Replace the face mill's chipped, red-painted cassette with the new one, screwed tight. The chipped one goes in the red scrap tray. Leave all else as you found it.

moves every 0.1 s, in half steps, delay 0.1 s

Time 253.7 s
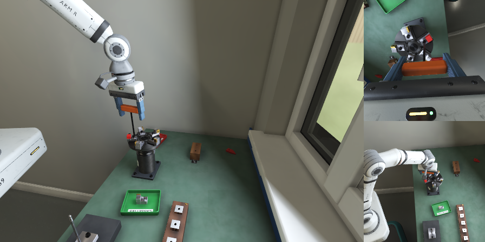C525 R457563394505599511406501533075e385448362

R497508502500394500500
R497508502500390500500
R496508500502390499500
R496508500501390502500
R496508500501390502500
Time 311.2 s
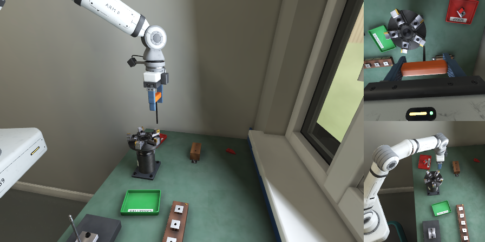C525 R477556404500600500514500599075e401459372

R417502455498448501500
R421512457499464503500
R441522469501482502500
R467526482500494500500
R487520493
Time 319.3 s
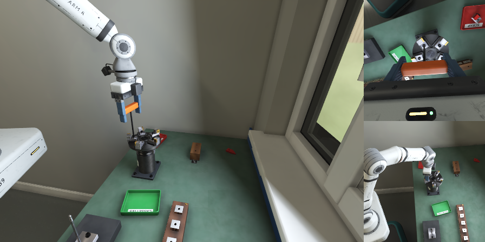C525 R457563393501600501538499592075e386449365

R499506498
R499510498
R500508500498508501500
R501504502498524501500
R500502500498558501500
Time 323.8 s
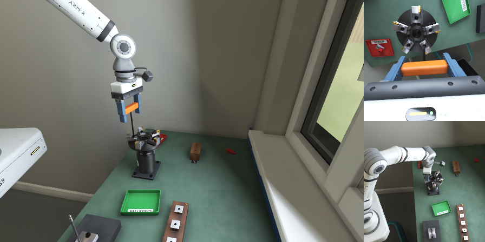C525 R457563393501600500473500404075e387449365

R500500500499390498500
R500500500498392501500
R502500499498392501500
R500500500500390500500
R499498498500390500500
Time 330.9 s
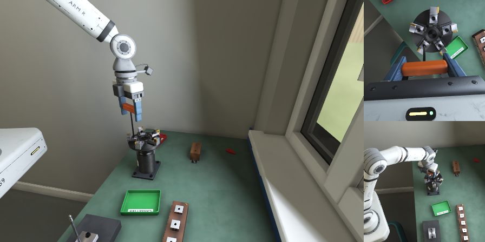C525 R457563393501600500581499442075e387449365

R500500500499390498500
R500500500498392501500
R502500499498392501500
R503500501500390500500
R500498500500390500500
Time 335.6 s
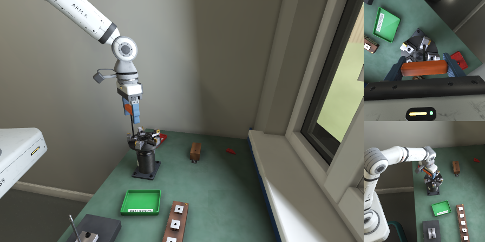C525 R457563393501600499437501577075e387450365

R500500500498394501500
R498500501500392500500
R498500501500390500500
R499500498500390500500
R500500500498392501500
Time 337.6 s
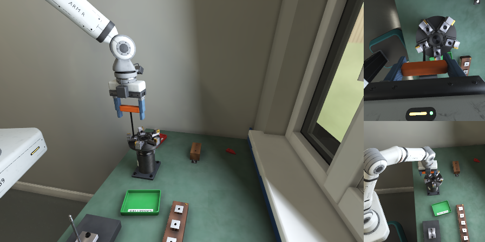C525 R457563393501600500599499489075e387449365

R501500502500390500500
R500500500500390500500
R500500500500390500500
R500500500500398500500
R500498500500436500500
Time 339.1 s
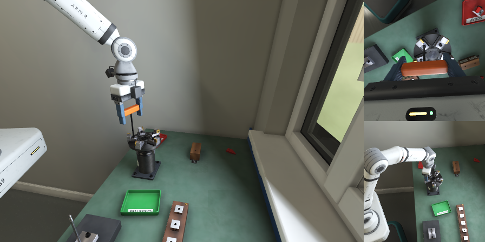C525 R457565393500600500556500583075e388450365

R500500500502608499500
R500500500502610499500
R500500500500610500500
R500500500500610500500
R500500500502608499500
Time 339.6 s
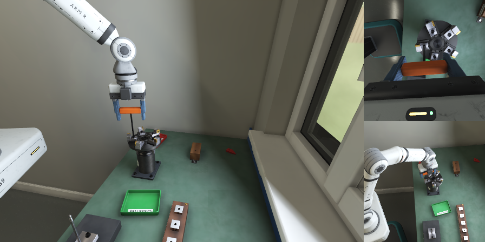C525 R457565393501600500600499498075e388450365

R500500500502608499500
R500502500500610500500
R501500502500610500500
R500500500502610499500
R500500500502608499500
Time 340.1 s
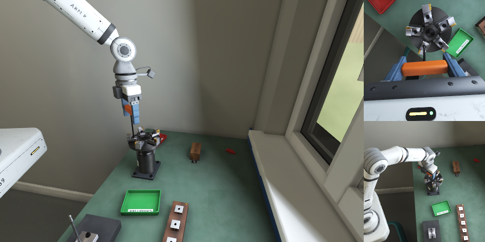C525 R457565393501600499551499414075e388450365

R500500500502608499500
R501502502500610500500
R501502502500610500500
R502500499500610500500
R502500499502608499500
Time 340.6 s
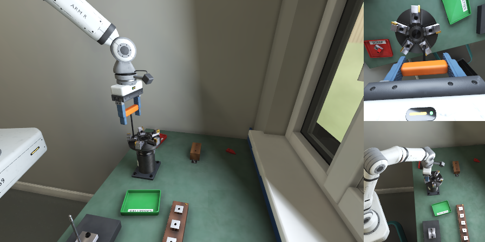C525 R457565393501600499446500416075e388450365

R502500499501608497500
R500500500499610498500
R502500499499610498500
R502500499500610500500
R502500499500612500500
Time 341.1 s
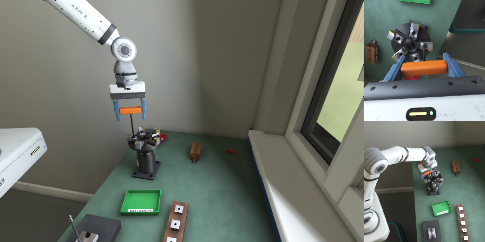C525 R457565393501600499401501490075e388450365

R500500500499608498500
R500500500499584498500
R500500500500558500500
R500500500500502500500
hold
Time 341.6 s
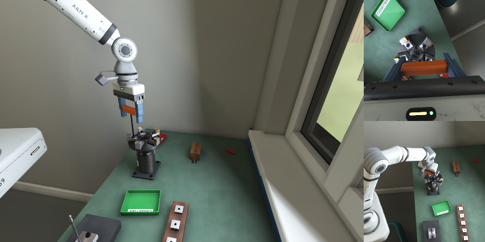C525 R457565393500600499422500563076e388450366

hold
hold
R500500500500498500500
hold
R500494500
R500488500
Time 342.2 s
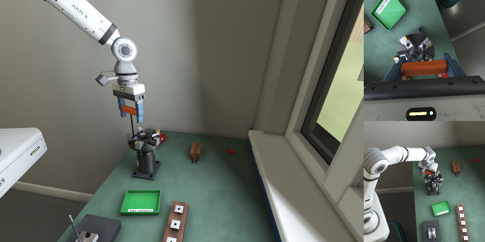C525 R457565393500600499418501557075e388450366

R500480500
R500476500
R511464508500498500500
R533452518500496500500
R557462532500492500500
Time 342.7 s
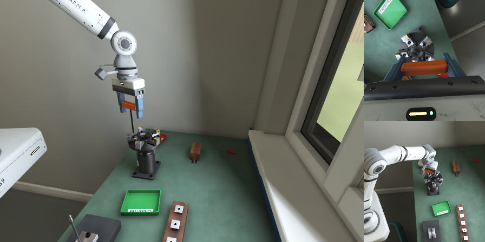C525 R459558394500600499417501556075e386449365

R578484545500488500500
R589506551500484500500
R591520552500480500500
R588528549502480499500
R588534549502480499500
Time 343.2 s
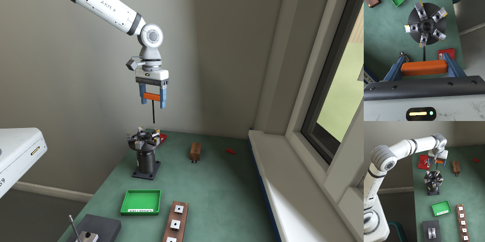C525 R478556405500600499411500546075e400459372

R585540549502478499500
R585546549500478500500
R581550546500480500500
R578554545502480499500
R575560543502484499500
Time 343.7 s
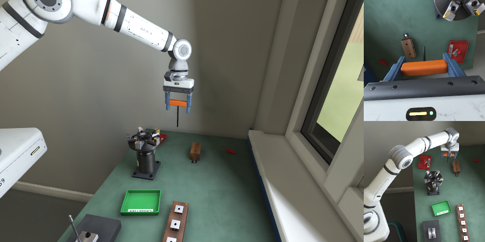C525 R501567417499600499404499528075e420480382

R571568540501488497500
R565576537501492497500
R554580531
R537574521
R519560510
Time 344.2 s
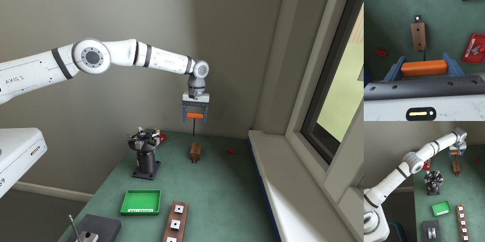C525 R520588428500600499402500518075e436521390

R508534502
R503512501
hold
hold
hold
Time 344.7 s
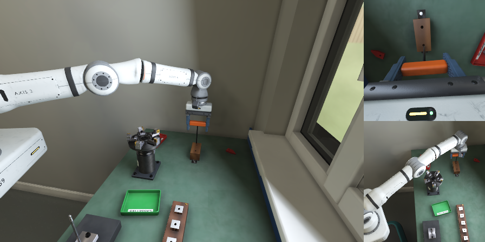C525 R521595429500600500402500518075e437527391

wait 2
R499502498
R501504497
R503504496
R503504496
R499506498
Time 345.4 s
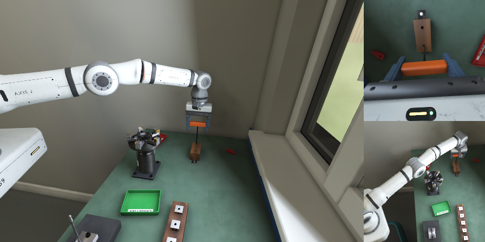C525 R522595428500600500402500518075e437528391

R500508500
R500510500
R500512500
R500510500
R498510501
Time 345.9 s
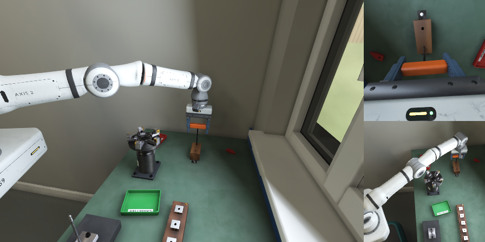C525 R522598428500600499402500518075e437529390

R498510501
R500508500
R500510500
R500510500
R500510500
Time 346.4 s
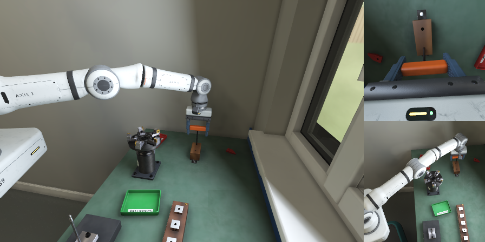C525 R522601428500600499402500518075e437531391

R499510498
R499510498
R500510500
R500510500
R500510500
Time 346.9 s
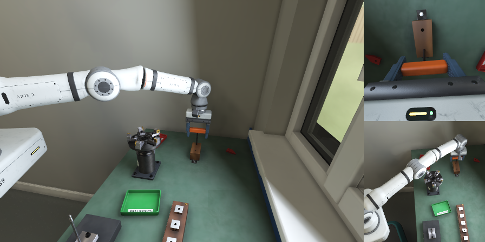C525 R522604428500600500402500518075e438533391

R500508500
R500508500
R500506500
hold
hold
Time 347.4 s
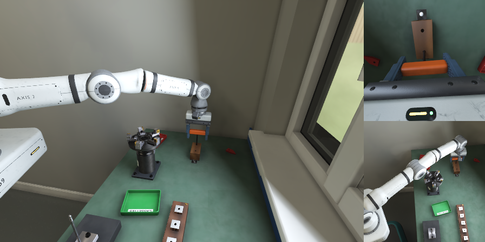C525 R522606428500600500402500518075e438534391

R500500500
hold
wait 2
R500500500500500500523
hold
hold
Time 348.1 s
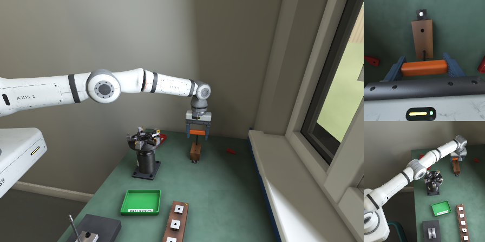C525 R522606428500600500402500518077e438534391

hold
hold
hold
R500498500
R500482500
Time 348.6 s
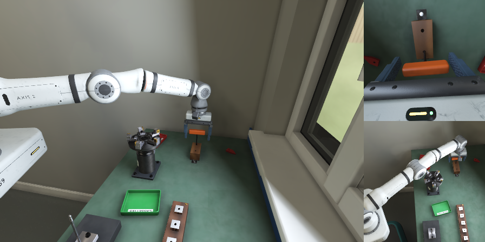C525 R522606428500600500402500518098e438534391

R498464501
R498444501
R497434499
R496436497501500497500
R491444496502500492500
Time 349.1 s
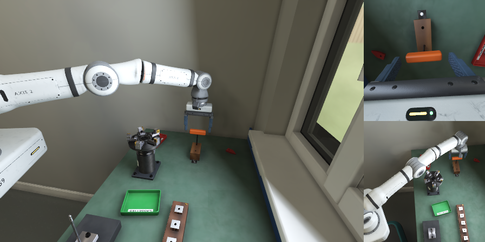C525 R522593428501600500402501518098e437528390

R487448493508500482500
R487450493512500473500
R486450492515502466500
R484452493518500462500
R482452492520500461500
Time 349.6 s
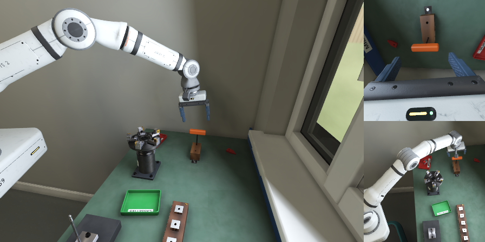C525 R519580427523597509404521520098e428494386

R482452492518500462500
R481454490512500473500
R481460490506500485500
R487474493
R495490498502500499500
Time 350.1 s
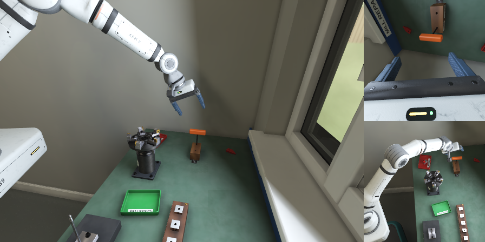C525 R514568425546587520412542523098e413471379

hold
hold
hold
hold
hold
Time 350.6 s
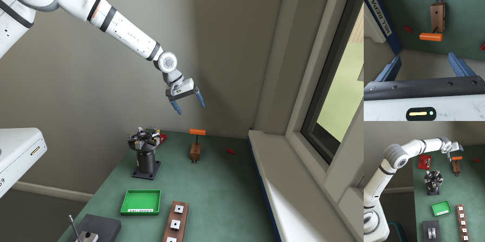C525 R514568425546586520412541523098e413471379

hold
R500500500
hold
hold
hold
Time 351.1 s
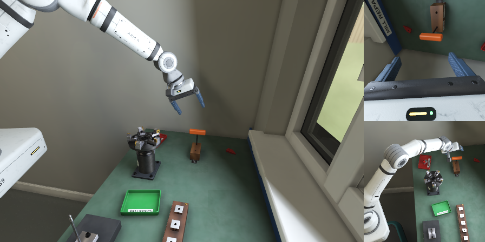C525 R514568425546587520412541523098e413471379

done
